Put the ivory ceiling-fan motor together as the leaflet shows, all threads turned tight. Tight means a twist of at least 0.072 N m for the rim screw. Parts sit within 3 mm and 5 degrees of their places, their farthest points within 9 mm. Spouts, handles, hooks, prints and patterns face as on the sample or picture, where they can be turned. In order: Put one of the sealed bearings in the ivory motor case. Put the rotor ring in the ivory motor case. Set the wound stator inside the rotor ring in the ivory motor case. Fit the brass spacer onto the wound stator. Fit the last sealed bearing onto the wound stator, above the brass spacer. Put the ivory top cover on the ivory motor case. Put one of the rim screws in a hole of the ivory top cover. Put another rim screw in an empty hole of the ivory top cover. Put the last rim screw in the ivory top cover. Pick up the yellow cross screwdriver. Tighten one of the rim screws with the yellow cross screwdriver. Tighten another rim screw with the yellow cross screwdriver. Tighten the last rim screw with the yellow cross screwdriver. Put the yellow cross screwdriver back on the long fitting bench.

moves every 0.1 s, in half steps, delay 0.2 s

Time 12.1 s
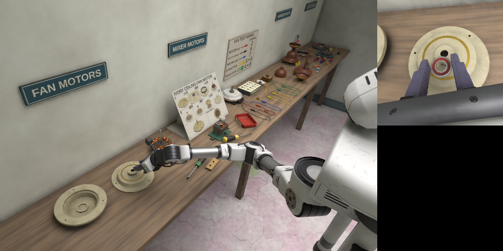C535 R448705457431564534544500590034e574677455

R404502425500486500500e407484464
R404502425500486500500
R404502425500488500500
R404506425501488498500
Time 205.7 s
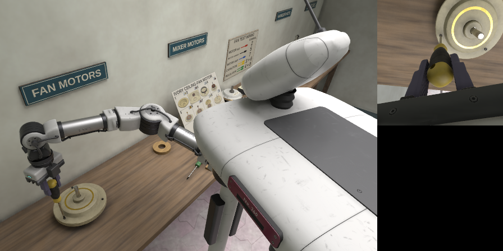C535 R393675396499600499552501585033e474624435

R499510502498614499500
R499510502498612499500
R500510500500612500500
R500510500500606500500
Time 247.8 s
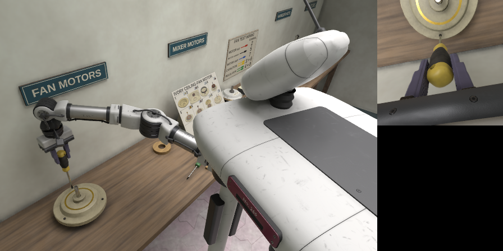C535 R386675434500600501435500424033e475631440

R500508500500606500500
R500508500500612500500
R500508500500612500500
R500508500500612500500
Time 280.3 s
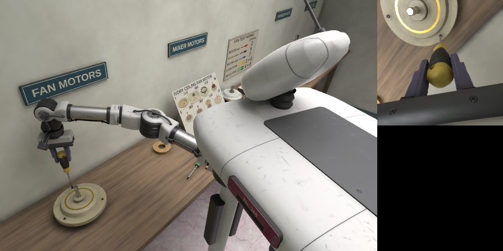C535 R386676434501600500400501498033e475632439

R502506501501622498500
R502504501501612498500
R502496501
R502490501501506498500
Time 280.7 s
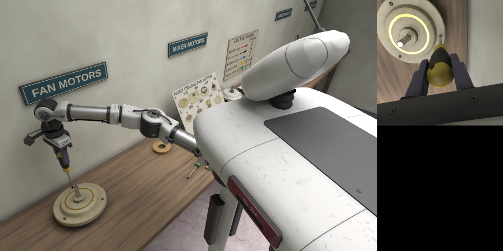C535 R386676434500600499431501572033e475631440

R503488499501448498500
R503492499501412498500
R500496500500392500500
R499500502498388499500
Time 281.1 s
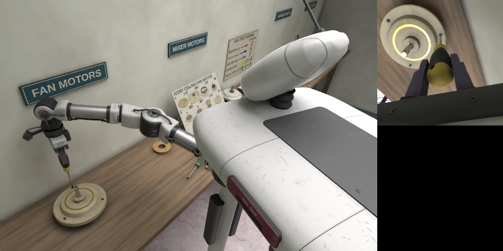C535 R386675434501600499427501569033e475630439

R500500500498388499500
R500500500498388499500
R500498500499388502500
R500500500499394502500
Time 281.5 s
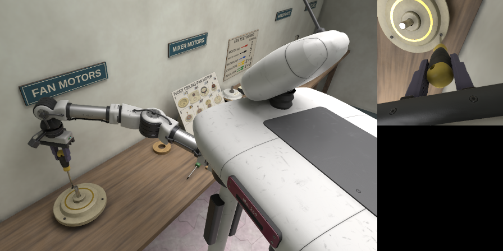C535 R386675434501600500400501499033e475631439

R500508500500430500500
R500514500501478498500
R500512500501542498500
R502506501500588500500
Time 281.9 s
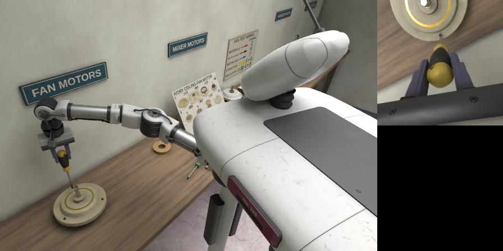C535 R386676434500600500418500443033e475632440

R502506501500614500500
R500506500501620498500e499508497
R500506500501622496500
R500506500501622498500
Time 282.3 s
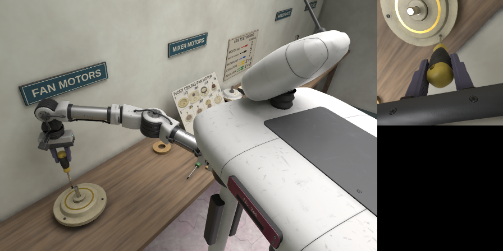C535 R386676434500600500400500498033e475632440

R502506501501622498500
R502506501501616498500
R502506501501576496500
R502506501501534498500
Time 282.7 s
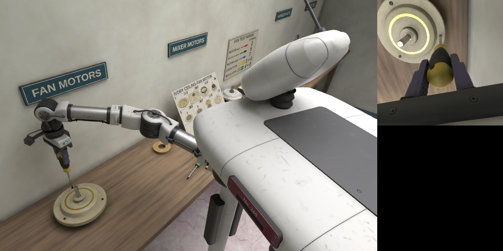C535 R386676434500600499431501572033e475632440

hold
hold
hold
R502496501
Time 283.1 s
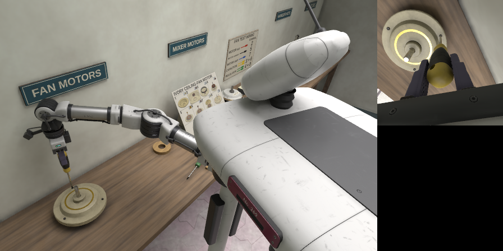C535 R386676434500600499450501586033e475632440

R502488501501494496500
R502488501501456498500
R501492498501412498500
R500498500498386499500
R500498500498380499500
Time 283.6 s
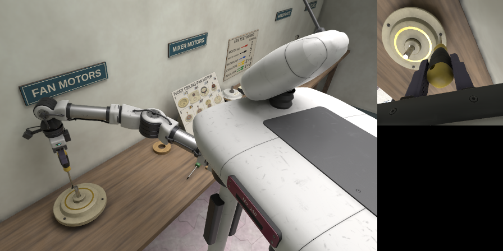C535 R386675434501600500434501575033e475631439

R499498502497380501500
R500498500497380501500
R500500500498380499500
R500500500500388500500
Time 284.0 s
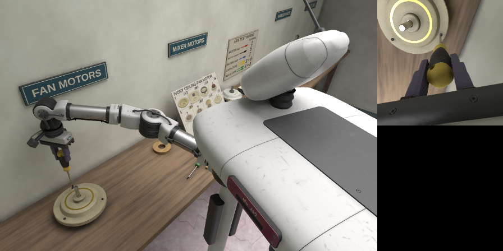C535 R386675435501600500400501503033e475631439

R500508500500426500500
R500514500500476500500
R500512500500540500500
R502506501500588500500
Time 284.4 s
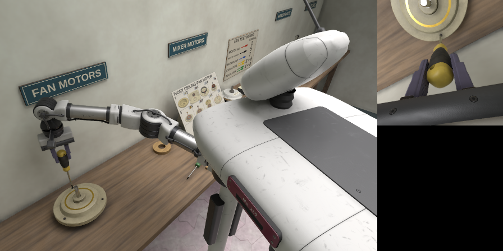C535 R386676434501600500418501443033e475632440

R502504501503616499500
R500504500501622498500
R500504500501622498500
R502504501503622499500
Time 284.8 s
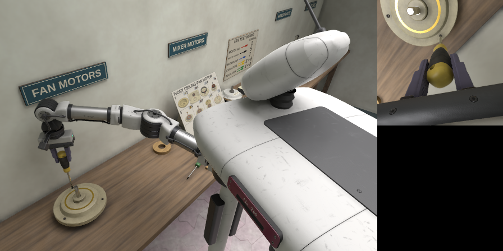C535 R386676434500600500400500498033e475632440

R503504499503622499500
R502504501501612496500
R502496501
R502488501501506498500
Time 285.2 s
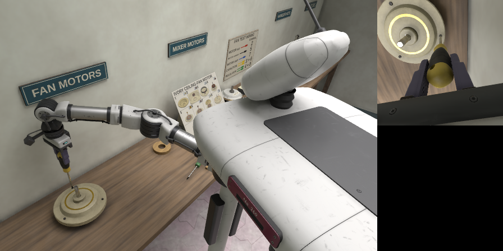C535 R386676434500600499431500572033e475632440

R503488499501448498500
R502492501501412498500
R500498500498392499500
R500500500498388499500
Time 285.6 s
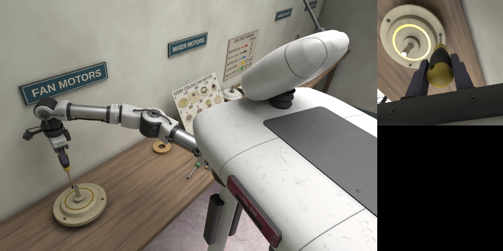C535 R386675434501600499427501569033e475631439

R500500500497388501500
R500498500499388502500
R499498502499388502500
R500500500500394500500
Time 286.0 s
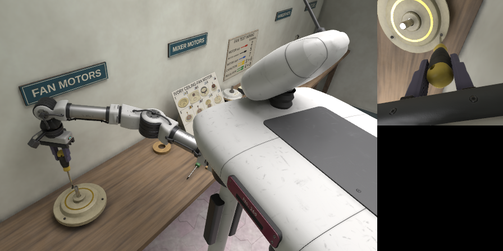C535 R386675434501600500400501499033e475631440

R500508500498430499500
R501514498500478500500
R500512500500542500500
R501506498501588498500
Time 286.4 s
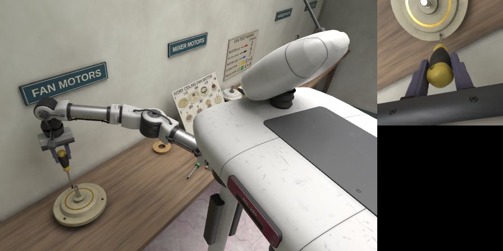C535 R386676434500600500418500443033e475632440

R500504500501614498500
R503506499501620498500
R502506501501622498500
R502506501501622498500
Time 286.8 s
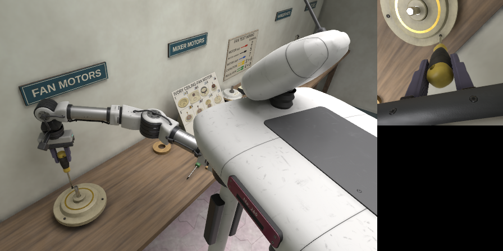C535 R386676434501600500400501498033e475632440

R502506501501622498500
R502504501501612498500
R502496501
R502490501501506496500
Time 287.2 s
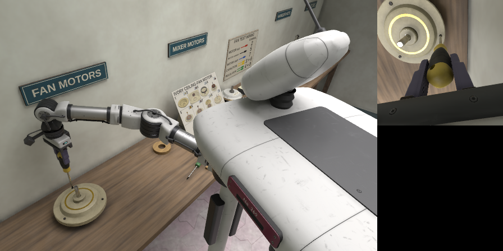C535 R386676434500600499431500572033e475631440

R503488499501448498500
R503492499500410500500
R500496500498392499500
R499500502498388499500
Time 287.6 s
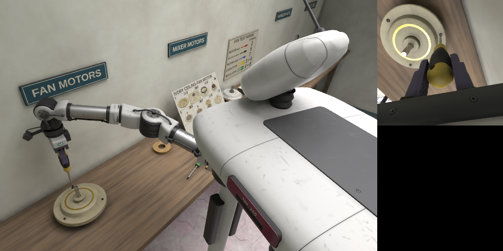C535 R386675434501600500427501569033e475631440

R498500499498388499500
R500500500499388502500
R500498500499388502500
R501500503500394500500
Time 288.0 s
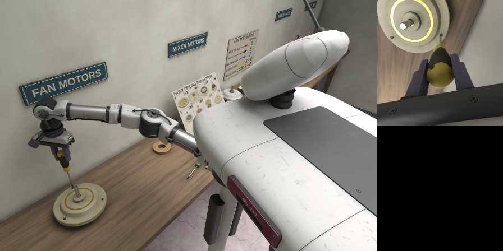C535 R386675434501600500400501499033e475631439

R500508500500430500500
R501514498500478500500
R500512500500538500500
R500504500501584498500
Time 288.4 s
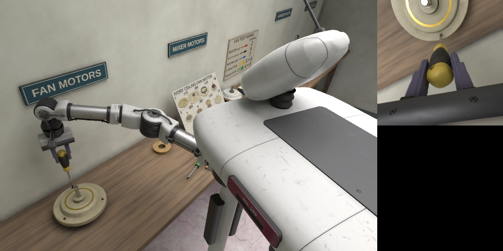C535 R386676434500600500418500443033e475632440

R500504500501610498500
R500504500501616498500
R502504501501616498500
R502504501501610498500
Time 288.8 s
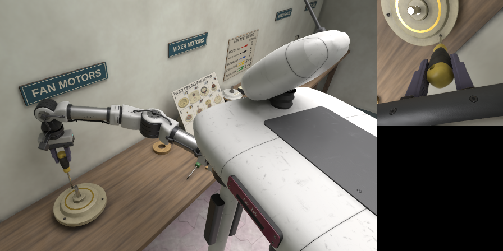C535 R386677434501600500400501495033e475632440

R502504501501590498500
R502504501501566498500e496508499
R502504501501552498500
R503504499501548498500
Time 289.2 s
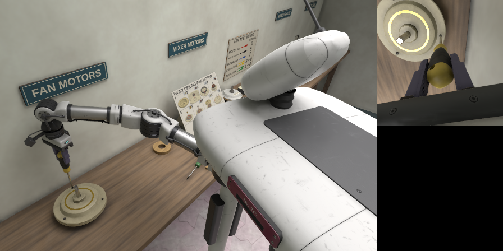C535 R386677434500600499419501559033e475632440

R502504501501548498500
R502504501501542498500
R502496501501518498500
R502488501501486498500
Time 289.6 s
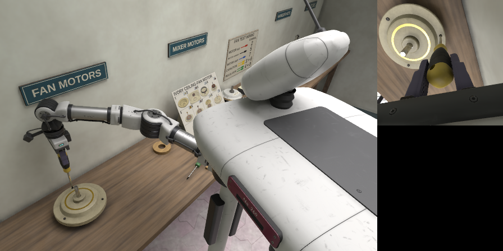C535 R386677434500600499442501581033e475632440

R502488501501444498500
R503492499501410498500
R500498500498392499500
R498498499498388499500
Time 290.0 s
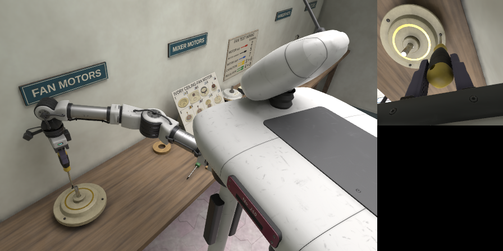C535 R387675434501600500427501569033e475632440

R500498500498388499500
R501498498500388500500
R500498500499388502500
R499500502497394501500
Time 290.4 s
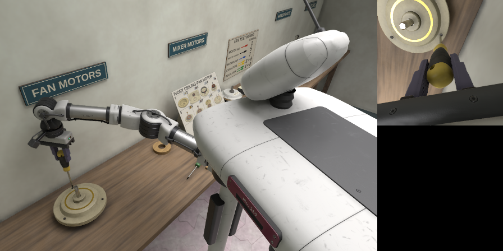C535 R386675434501600500400501498033e475632439

R499500502498430499500
hold
hold
hold
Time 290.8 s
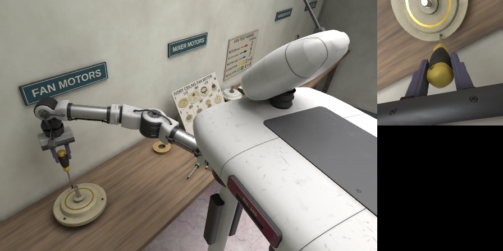C535 R386675434501600500418500442033e475632439

R499506502
R497514503500504500500
R497514503500522500500
R499506502502544501500
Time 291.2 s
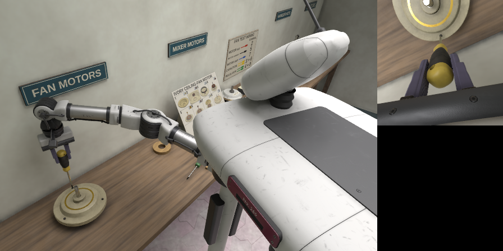C535 R386676435501600500418501442033e475633439

R500504500502558501500
R499504502502560501500
R499504502502562501500
R499504502502560501500
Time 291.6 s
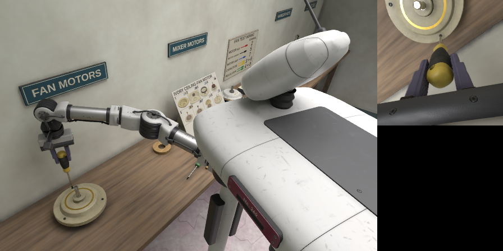C535 R386677435501600500405501469033e475633439

R499504502502546501500
R500500500500486500500
hold
R500500500500482500500
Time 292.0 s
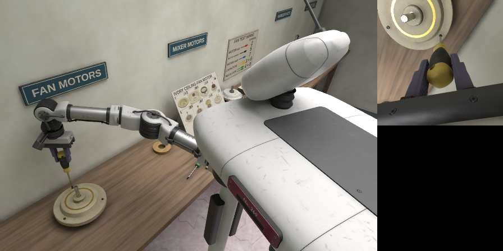C535 R386677435501600499400501501033e475632439

hold
hold
R506482506500504500500
R515466513500508500500
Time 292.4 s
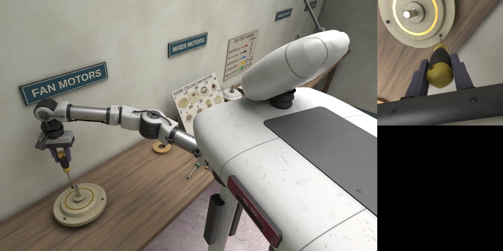C535 R386677435501600499401501488033e475632439

R536456531496520499500
R554462540492530499500
R566476550489538501500
R567488547489540501500
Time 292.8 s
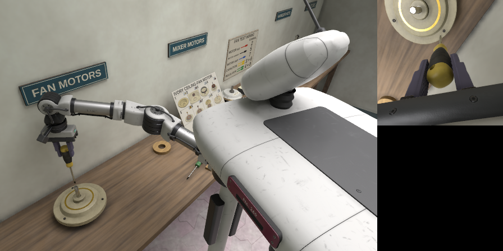C535 R392670440501600497400501500033e480629447

R564498542489540501500
R561502538487540502500
R559508538486540504500
R559510538488540505500
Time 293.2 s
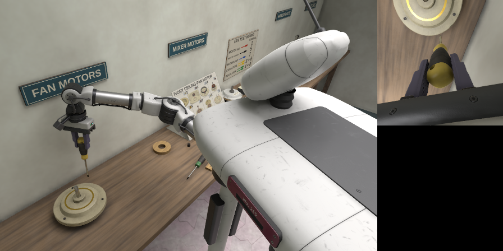C535 R405669448497599489404500527033e495630463

R558512535488538505500
R557510533487538506500
R555512532487540506500
R555512532489540507500
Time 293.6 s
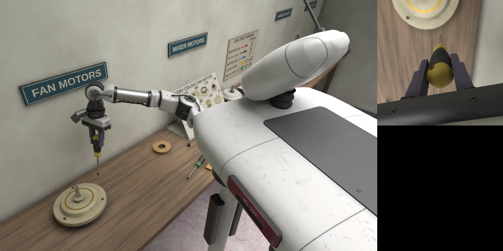C535 R417671455489598483415500553033e511634475

R554512530489538509500
R552510529488538511500
R552510527490538512500
R552510527491538510500
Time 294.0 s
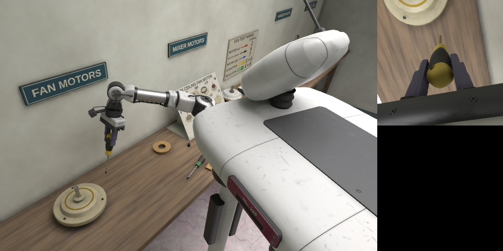C535 R428673462478595480433500574033e528638482

R552508527492538512500
R550506527492540512500
R550506527494540513500e586528506
R550504527494538513500e584526501
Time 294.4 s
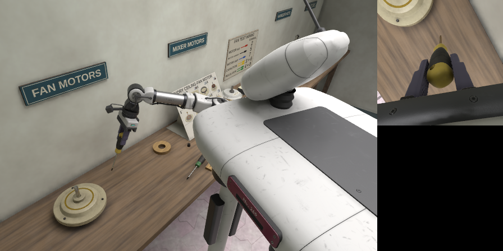C535 R438675467464592482455500589033e547642485

R552504529496538513500
R552502529496538513500
R554500530496538513500
R554500530498538514500
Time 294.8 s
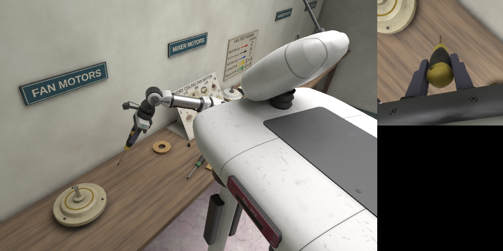C535 R448676473452587491481500598033e564647485

R555498532500540513500
R557496533501540511500
R557494533501540511500
R558494535501540511500
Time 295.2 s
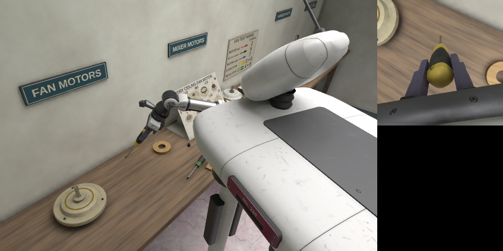C535 R460676479444583505509500600033e580649481

R560492536503540511500
R561490538505540512500
R561490538505540510500
R561490538505540510500e550512470
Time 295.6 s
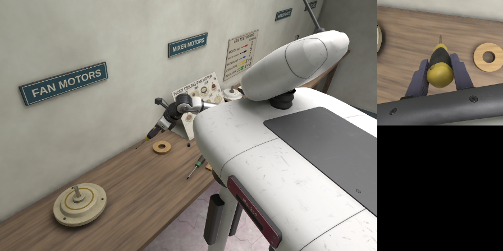C535 R472675486441578522536500593033e594650475

R561488538505540510500
R561486538505540510500
R561484538508540509500
R561482538508540509500
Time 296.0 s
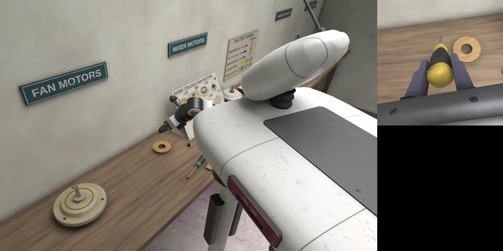C535 R484672494445573541561501580033e604652469

R561482538510540507500
R561482538510538507500
R559482538512538508500
R559480538512540508500
